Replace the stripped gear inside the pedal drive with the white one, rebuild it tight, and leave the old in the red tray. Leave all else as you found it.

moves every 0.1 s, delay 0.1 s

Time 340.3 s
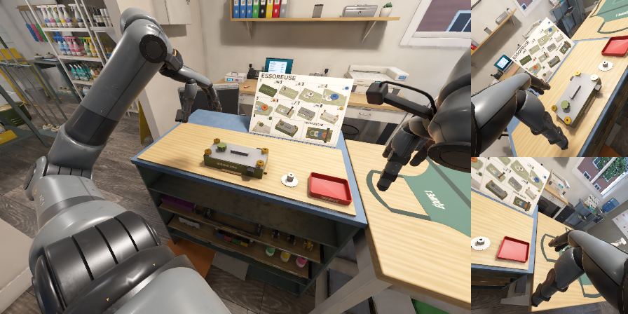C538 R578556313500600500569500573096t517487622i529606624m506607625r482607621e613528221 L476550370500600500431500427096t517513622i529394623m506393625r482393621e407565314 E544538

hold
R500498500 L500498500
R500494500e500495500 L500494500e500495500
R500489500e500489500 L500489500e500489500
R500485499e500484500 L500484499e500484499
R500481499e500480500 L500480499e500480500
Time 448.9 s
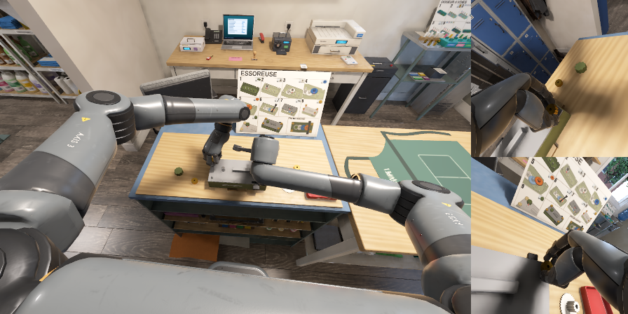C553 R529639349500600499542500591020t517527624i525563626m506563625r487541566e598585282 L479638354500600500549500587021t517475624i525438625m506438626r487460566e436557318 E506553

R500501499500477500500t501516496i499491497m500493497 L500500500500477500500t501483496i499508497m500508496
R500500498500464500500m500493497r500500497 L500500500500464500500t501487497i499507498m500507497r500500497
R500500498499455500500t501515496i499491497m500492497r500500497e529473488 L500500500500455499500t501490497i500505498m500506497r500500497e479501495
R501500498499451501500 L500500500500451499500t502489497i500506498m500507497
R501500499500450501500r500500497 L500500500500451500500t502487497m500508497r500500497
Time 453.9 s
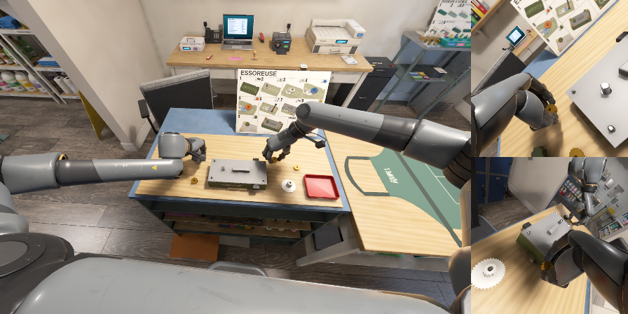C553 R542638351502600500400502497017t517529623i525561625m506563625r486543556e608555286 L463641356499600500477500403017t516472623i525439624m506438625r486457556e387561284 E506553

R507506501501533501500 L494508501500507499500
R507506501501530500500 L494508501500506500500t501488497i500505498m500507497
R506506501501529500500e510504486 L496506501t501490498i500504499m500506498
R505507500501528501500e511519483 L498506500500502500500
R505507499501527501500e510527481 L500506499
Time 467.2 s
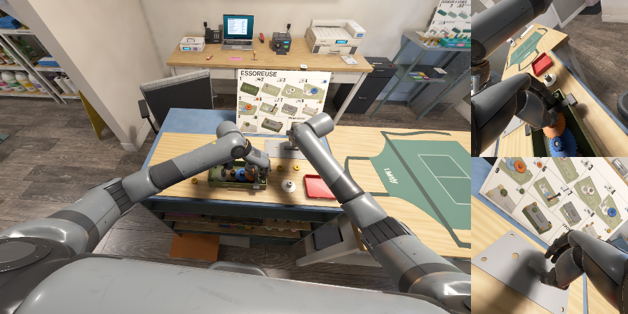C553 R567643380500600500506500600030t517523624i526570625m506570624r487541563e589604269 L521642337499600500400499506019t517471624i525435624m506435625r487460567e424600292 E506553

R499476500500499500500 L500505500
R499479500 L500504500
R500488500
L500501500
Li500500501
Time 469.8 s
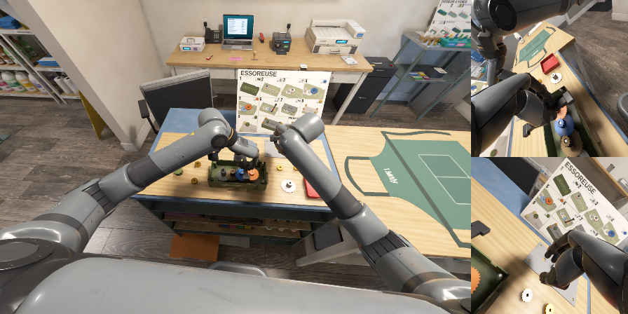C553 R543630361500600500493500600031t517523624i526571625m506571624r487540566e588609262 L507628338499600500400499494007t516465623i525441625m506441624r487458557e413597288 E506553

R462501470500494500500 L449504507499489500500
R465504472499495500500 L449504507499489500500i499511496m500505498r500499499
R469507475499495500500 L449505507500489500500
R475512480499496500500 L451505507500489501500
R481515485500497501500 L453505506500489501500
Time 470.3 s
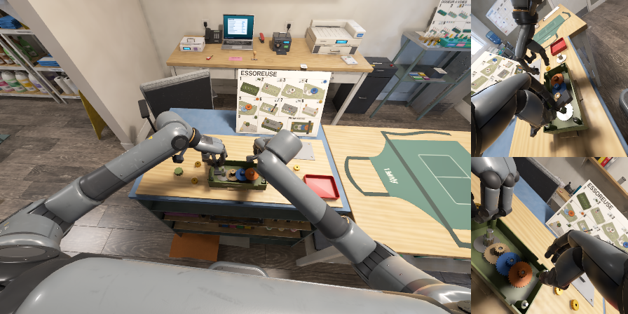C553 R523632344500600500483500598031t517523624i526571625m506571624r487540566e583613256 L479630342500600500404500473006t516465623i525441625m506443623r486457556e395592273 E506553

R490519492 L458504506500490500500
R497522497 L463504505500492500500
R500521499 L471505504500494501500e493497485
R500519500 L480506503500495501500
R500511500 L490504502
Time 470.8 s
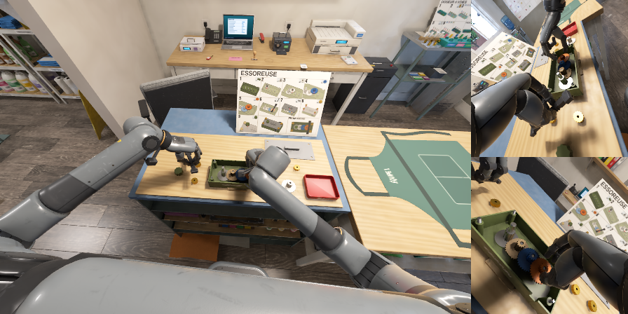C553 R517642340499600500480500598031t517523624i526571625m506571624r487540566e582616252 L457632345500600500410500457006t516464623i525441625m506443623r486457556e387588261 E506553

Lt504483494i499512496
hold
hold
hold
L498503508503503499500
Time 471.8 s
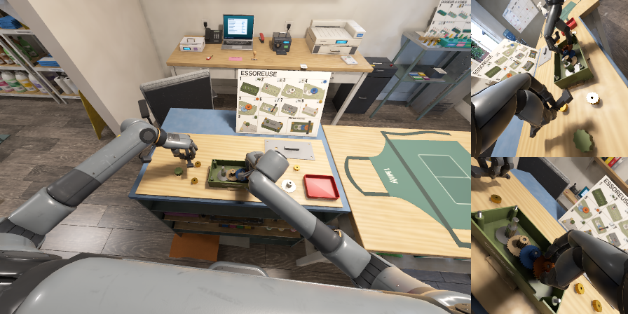C553 R517645340499600500480500598031t517523624i526571625m506571624r487540566e582616251 L451638357505599513405509470006t517464623i525441625m506443623r486457556e390590265 E506553

L490515534511511495500
L491515528510509495500
L494516519507506497500
L497516511504503499500t504483494i499513495m500504499
L498515505
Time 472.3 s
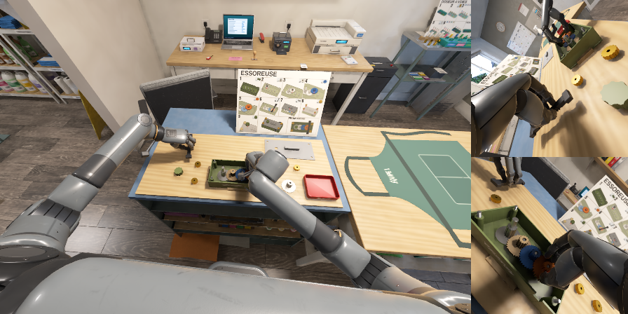C553 R517645340499600500480500598031t517523624i526571625m506571624r487540566e582616251 L447647375519594529403522491006t517464623i525441625m506443623r486457556e400595276 E506553

L499513501501500500500
L500508500
L500502500500500500500
hold
L500502500
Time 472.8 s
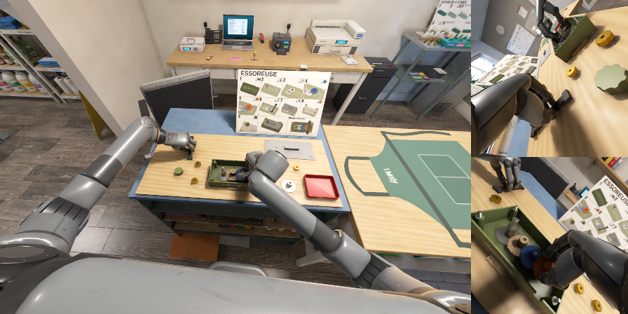C553 R517645340499600500480500598031t517523624i526571625m506571624r487540566e582616251 L446652377519593530403523492006t517464623i525441625m506443624r486457556e402596278 E506553

L500500501
hold
hold
hold
Rt500502500i500498500m500499500 L500501499t503486495i499512495
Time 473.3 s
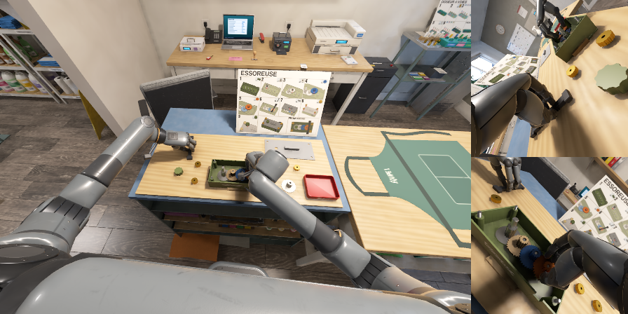C553 R517645340499600500480500598031t517523624i526571625m506571624r487540566e582616251 L446652377519593530403523492006t517464623i525441625m506443624r486457556e402596278 E506553

Rt500505500i499494500m500496500 L500502499t501494498i500505498m500501499
L500502499t500501500i500499500m500499500
R500500501500499499500t500505500i499494500m500496500 Li500499500
Rt500504500i499494500m500495500 L500501499t501502500i500499500m500498500
R500500500500500500500t500504500i499494500 L500500500t501503500i500499500m500497500
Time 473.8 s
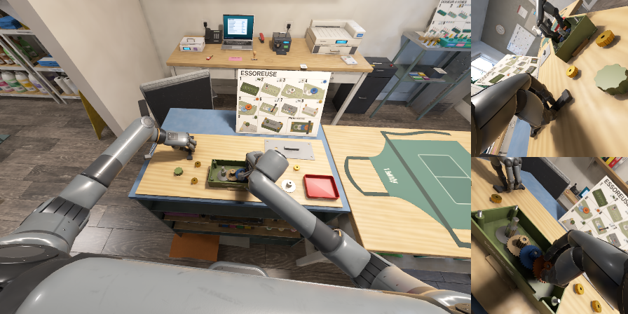C553 R517645340500600500479500598020t517529624i525564625m506566624r487540566e582616251 L446652376519593530403523492008t516465623i525438625m506442624r486457556e402596278 E506553

Rt500504500i499494500m500495500 L500498500t501506500i500496499m500494500r500500501
Rt500502500i499494499m500495500 L500496499t501511501i501492499m500492500r500501505
Rt500499500i500498499m500495500 L500495500t500509501i501494499r500503506
Ri500499499m500495500 L500495500t500504501i500497500m500496501r500502507
Rm500495500 L500494501r500501505
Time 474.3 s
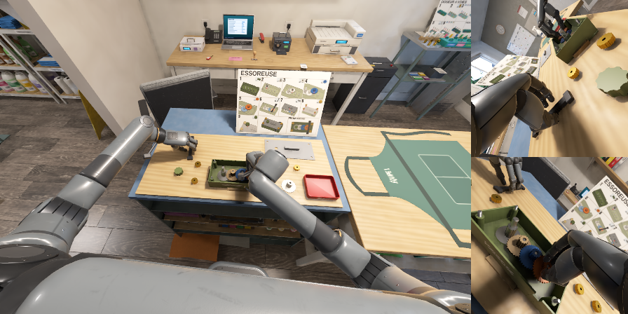C553 R517645340500600500480500598013t517530624i525559625m506559625r487540566e582616251 L446650376519593530403523492025t517475623i526431624m506434624r487459561e402596277 E506553

Rt500506498i500496499m500499499 L500493501498501501500i500501500r500500504
Rt501513497i499494498m500498498r500500498 L500492501497501502500
R500498500t501514496i499493498m500497497r500500497 L499492501496501503500r500500502
R500489500t501512497 L499492502494501504500
R500478500m500495498r500500497 L499493503493501504500
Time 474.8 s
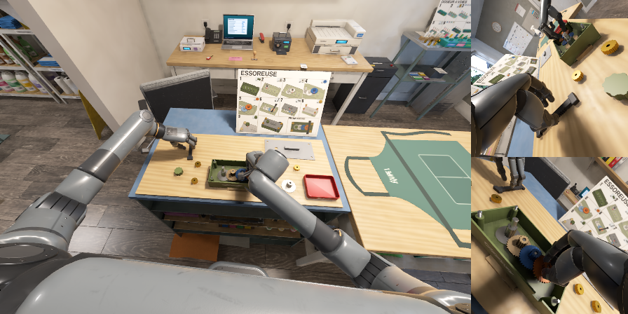C553 R517644340500600500480500598010t516532623i525559625m506559624r487540564e582616251 L446646377516595525402519493025t517474624i525432624m506433625r487460566e401594279 E506553

R501469501r500500497 L499494503493501504500
R501466506i499493498 L499494503494501505500
R503478521r500500497 L499495502494500505500
R505495537t502512497i499492498 L499495502494500504500
R506510546t502513496i499492497r500501497 L499496503494501504500
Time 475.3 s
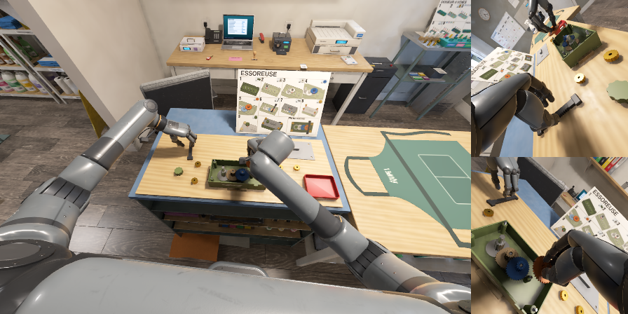C553 R518630347500600500480500598010t516532623i525558625m506559624r487540560e581614259 L445643378509599512401510492025t517474624i525432624m506433625r487460567e403590287 E506553

R506520546t502514496i499491497m500494497 L500496503494501504500
R505524540t502515495r500501498 L500496503495500504500
R504525531r500501499 L500496502495500503500
R504525520r500501499 L499497501496500503500
R502525511r500501499 L500499500496500502500
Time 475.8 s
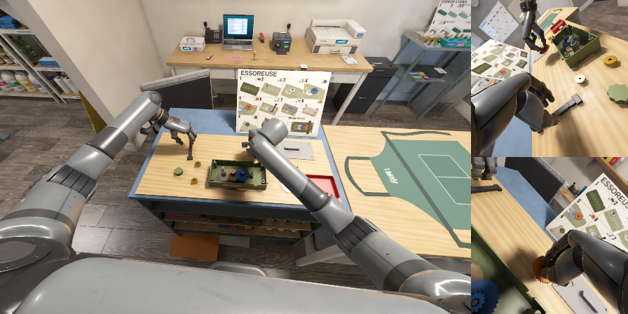C553 R521642368500600499479501598010t516532623i524558625m506558624r487542557e576609270 L444641379502600502400502492025t517474624i525432624m506433625r487460567e406586292 E506553

R501523505 L500500500498500501500
R500520501 L500502500
R500512499
R500504499
hold
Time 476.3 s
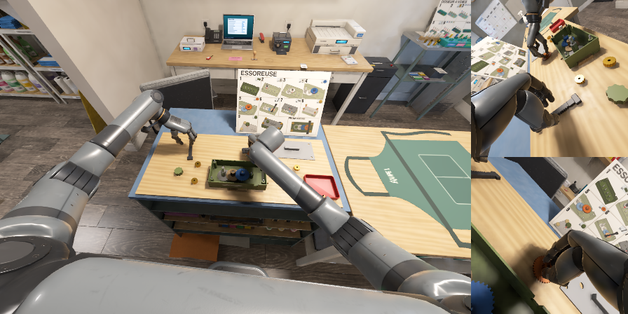C553 R521651370500600500479500598010t516532623i524558625m506558624r486542556e574610270 L444642379501600499400500492025t517474624i525432624m506433625r487460567e407585294 E506553

hold
R500500500500499500500t502511497i499493497m500495498
Rt500504499i500498499m500498499
Rt500499500i500501500m500501500
R500498500t500499500i500501500m500502500
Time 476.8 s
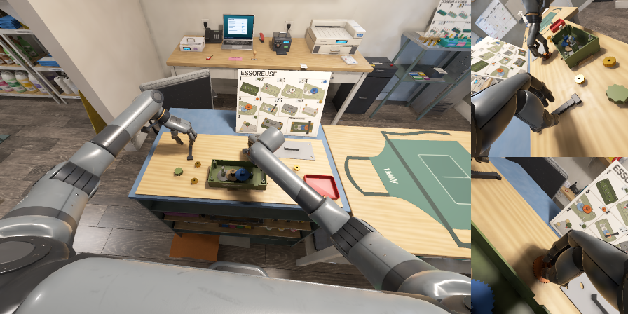C553 R521652370500600500479500598011t517531623i525559625m506559624r486542556e574610270 L444642379501600499400500492025t517474624i525432624m506433625r487460567e407585294 E506553

R500490500t500498500i500502500m500502500
R500480499t500498500i500502500m500502500
R496472490t500495500i501507500m500506500r500499502e506498501
R490470479499501500500t500492500i501511500m500509500r500499505e505501496
R485473468t500495500i501509500r500500506e502505490
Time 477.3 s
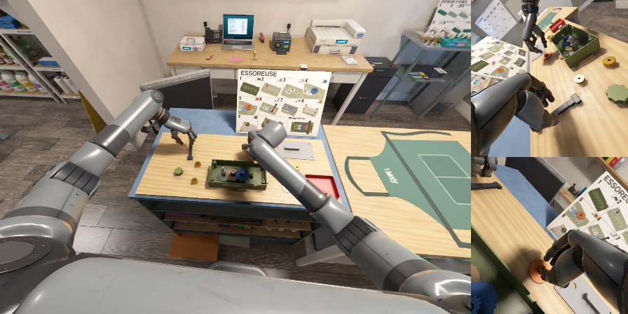C553 R520642367500600500479500598020t516527623i525564625m506564624r487542557e576609270 L444642379501600499400500492025t517474624i525432624m506433625r487460567e407585294 E506553

R481478460r500499506
R480484457i500501500r500499505
R481490459r500499504
R484501466
R487512475
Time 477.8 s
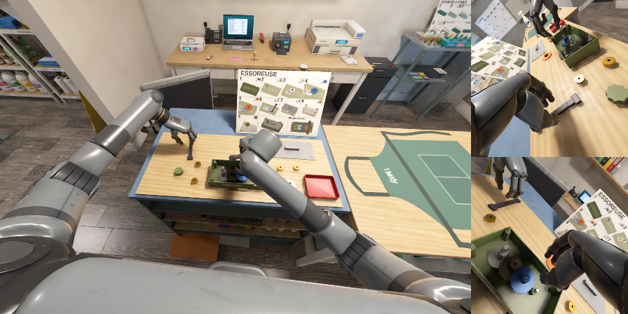C553 R510633346500600500480500598031t516523623i526571625m506570624r487540566e576613262 L444642379501600499400501492025t517474624i525432624m506433625r487460567e407585294 E506553

R493519486r500500501
R498522495500500500500m500501500
R500522499
R500519500
R500512500
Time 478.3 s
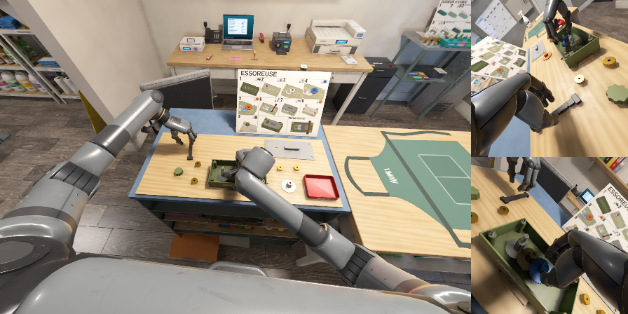C553 R507643341500600500480500598031t516523623i526571625m506571624r487540567e575616256 L444642379501600499400500492025t517474624i525432624m506433625r487460567e407585294 E506553

hold
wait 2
R500500499t501505500i499494499m500496500
hold
Ri499494500m500496500
Rt500504500i500496500m500496500
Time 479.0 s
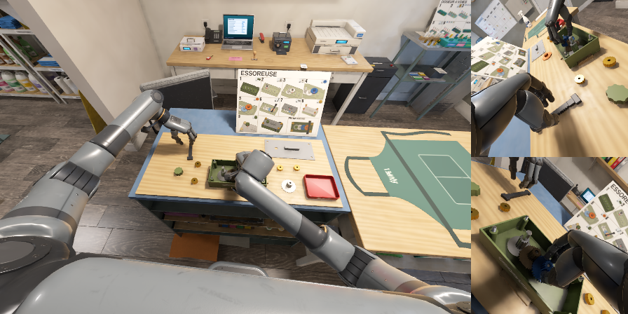C553 R507645341500600500480500598024t517526623i525567624m506568624r487540567e576617255 L444642379501600499400500492025t517474624i525432624m506433625r487460567e407585294 E506553

Ri500496500m500496500
Rt500503500i500495500m500496500
Rt500504500i500496500m500496500
Rt500504500i500496500m500496500
Rt500499500i500499500m500496500
